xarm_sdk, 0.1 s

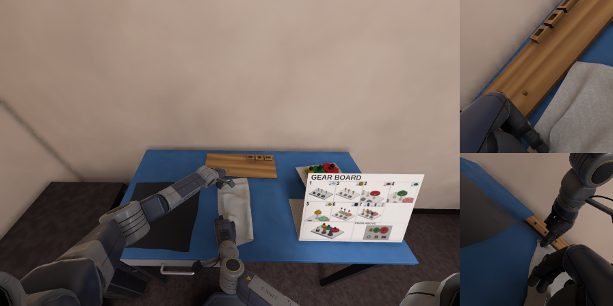R 390 40 871, 37 6 -93, 91 15 38, 31, tips 15 24 125, 24 70 125, 7 70 125, -10 40 66, -22 39 60. L 624 47 858, 0 0 -100, -95 33 0, 0, tips 17 -31 124, 18 -42 122, 6 -45 63, -10 -43 56, -22 -42 51. Base. Head 0 46. Camera 113 0 1617, 70 0 -72, 0 -100 0
right.set_servo_cartesian([390.2, 39.7, 870.7, 158.0, 0.0, 99.3])
right.set_gripper_position(271)
right.move_thumb(15.3, 24.1, 124.8)
right.move_index(23.6, 69.9, 125.2)
right.move_middle(6.6, 69.6, 124.9)
right.move_ring(-10.1, 39.8, 65.8)
right.move_little(-21.6, 38.7, 59.7)
left.set_servo_cartesian([624.4, 47.4, 858.2, -179.8, 0.3, -109.0])
left.set_gripper_position(0)
left.move_thumb(17.0, -30.9, 123.9)
left.move_index(18.4, -41.9, 122.4)
left.move_middle(6.3, -44.8, 62.8)
left.move_ring(-9.7, -43.3, 55.7)
left.move_little(-21.8, -41.9, 50.8)
base.move(0.0, 0.0, 0.0)
head.move(0.1, 45.8)

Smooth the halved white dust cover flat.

right.set_servo_cartesian([390.5, 41.8, 864.8, 157.9, 0.0, 99.3])
right.set_gripper_position(270)
right.move_index(23.6, 70.0, 125.0)
right.move_ring(-10.2, 39.9, 65.7)
right.move_little(-21.3, 38.6, 59.7)
left.set_servo_cartesian([624.9, 47.5, 865.3, -179.8, 0.3, -109.0])
left.set_gripper_position(2)
left.move_thumb(17.2, -48.1, 118.4)
left.move_index(20.9, -27.6, 115.0)
left.move_middle(6.3, -44.8, 62.7)
left.move_ring(-9.8, -43.5, 55.5)
left.move_little(-21.2, -41.0, 51.5)
